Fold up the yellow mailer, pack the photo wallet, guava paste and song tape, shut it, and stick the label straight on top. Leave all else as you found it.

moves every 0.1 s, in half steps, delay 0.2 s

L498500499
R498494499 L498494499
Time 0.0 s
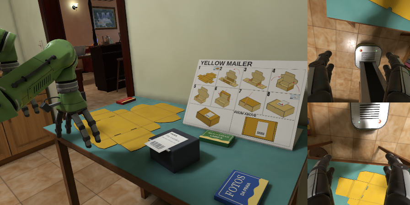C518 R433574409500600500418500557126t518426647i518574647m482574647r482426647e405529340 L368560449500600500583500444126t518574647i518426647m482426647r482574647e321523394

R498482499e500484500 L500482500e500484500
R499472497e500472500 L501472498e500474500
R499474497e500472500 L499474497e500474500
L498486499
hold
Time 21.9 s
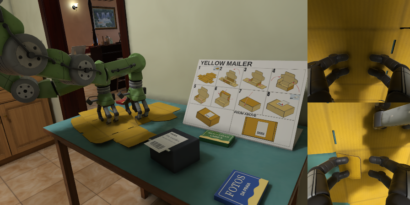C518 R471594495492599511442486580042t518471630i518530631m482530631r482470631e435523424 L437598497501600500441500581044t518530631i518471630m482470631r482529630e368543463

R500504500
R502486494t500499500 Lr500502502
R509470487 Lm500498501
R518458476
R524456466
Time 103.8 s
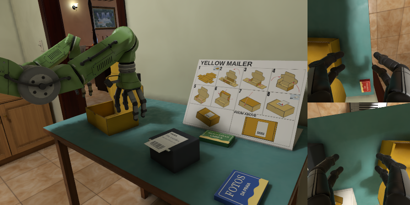C518 R477567439496600505434494575099t519441648i518556649m482556649r482444649e422525388 L403566526504600503438500579070t518543645i518457645m482457645r482543645e355529468

R570504424r500498499
R569504423497496498500
R569504426497496498500
R569504426498496496500
R569504426498496496500
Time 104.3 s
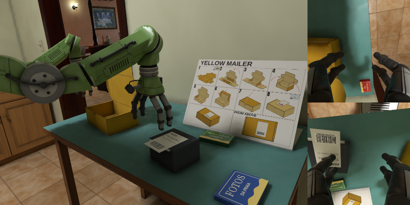C518 R496569418496600503431495572113t519436647i518564647m482564647r482436647e430523385 L403566526504600503438500579070t518543645i518457645m482457645r482543645e355529468

R570504424498496496500
R570504424498496496500
R569502426498496496500
R569502426497496498500
R569504426498496496500
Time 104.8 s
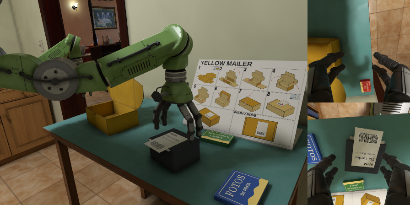C518 R515570397498600502428497569113t519436647i518564647m482564647r482435647e443521381 L403566526504600503438500579070t518543645i518457645m482457645r482543645e355529468

R569504426498496496500
R569502426499496497500
R569502426498496496500
R567506429498496496500
R556524439498496496500
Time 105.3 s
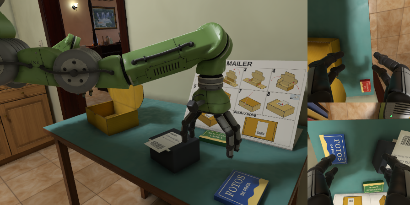C518 R535572377498600501425498566113t519436647i518565647m482564647r482435647e460514374 L403566526504600503438500579070t518543645i518457645m482457645r482543645e355529468

R544542454
R523546475
R507534493
R498518503
hold
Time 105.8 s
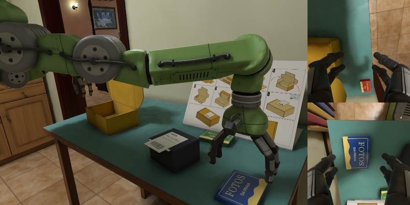C518 R547581364499600500423499564113t519436647i518565647m482565647r482435647e470511369 L403566526504600503438500579070t518543645i518457645m482457645r482543645e355529468

hold
hold
hold
hold
L496498500
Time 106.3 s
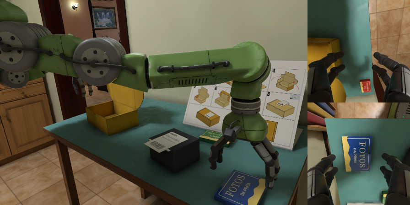C518 R547583364500600500423500564113t519436647i518565647m482565647r482435647e470512370 L403566526504600503438500579070t518543645i518457645m482457645r482543645e355529468

R496496502 L493496500
hold
hold
R497498501
hold
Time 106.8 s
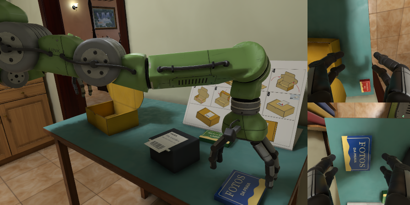C518 R547582364500600500423500564113t519436647i518565647m482565647r482435647e470512370 L403566526504600503438500579070t518543645i518457645m482457645r482543645e354529467

R497504501
R498514496
R499528494
R497540493
R496544495
R497536498
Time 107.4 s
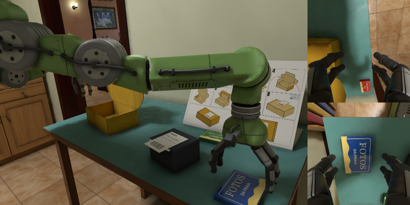C518 R547587364500600500423500564113t519436647i518565647m482565647r482435647e471513369 L403566526504600503438500579070t518543645i518457645m482457645r482543645e354529467

R498522499
hold
R497498501
hold
hold
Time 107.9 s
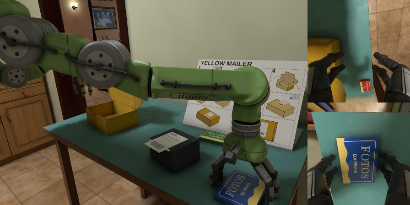C518 R547595363500600500423500564113t519436647i518565647m482565647r482435647e472514369 L403566526504600503438500579070t518543645i518457645m482457645r482543645e354529467

Rt500506500i500496500m500496500r500505500
hold
Ri500496500m500496500r500505500
Ri500496500m500496500r500505500
Ri500496500r500505500
Rt500501500i500496500m500496500r500505500
